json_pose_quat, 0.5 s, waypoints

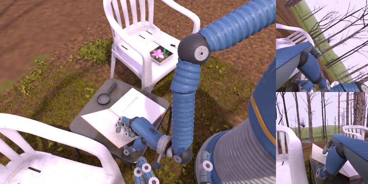R 741 -211 565, 70 -24 -68, 11 -90 43, 28, tips 30 38 176, 30 112 178, 11 70 120, -19 65 107. L 614 69 906, -12 -99 6, -99 12 -3, 154, tips 26 17 196, 37 -167 199, 7 -168 200, -22 -169 194. Camera 761 246 1483, -15 -61 -78, -97 24 0
{"right": {"position": [0.741, -0.211, 0.565], "rotation": [0.184, 0.905, 0.135, 0.358], "gripper": 0.028, "thumb": [0.030, 0.038, 0.176], "index": [0.030, 0.112, 0.178], "middle": [0.011, 0.070, 0.120], "ring": [-0.019, 0.065, 0.107]}, "left": {"position": [0.614, 0.069, 0.906], "rotation": [0.539, 0.444, -0.521, 0.491], "gripper": 0.154, "thumb": [0.026, 0.017, 0.196], "index": [0.037, -0.167, 0.199], "middle": [0.007, -0.168, 0.200], "ring": [-0.022, -0.169, 0.194]}}

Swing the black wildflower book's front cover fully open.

{"right": {"position": [0.753, -0.196, 0.529], "rotation": [0.210, 0.876, 0.266, 0.344], "gripper": 0.027, "thumb": [0.029, 0.039, 0.176], "ring": [-0.018, 0.065, 0.107]}, "left": {"rotation": [0.539, 0.444, -0.521, 0.492]}}
